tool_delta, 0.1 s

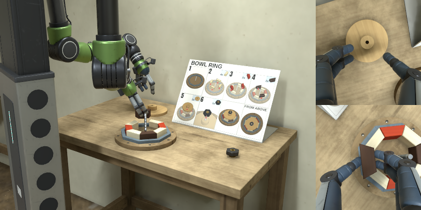R -65 508 1495, 48 88 2, 14 -5 -99, 21, tips 0 -20 145, 12 19 146, -12 19 146. L -48 480 1736, 26 95 17, 55 0 -83, 57, tips 0 38 145, 12 -36 146, -12 -37 146. Base. Camera 600, 0 31 95, 100 0 0

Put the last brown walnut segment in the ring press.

R499500501500499500485t500511496i500490497m500490497 L504499539501498498501t500500500i500500500m500500500 B500500500
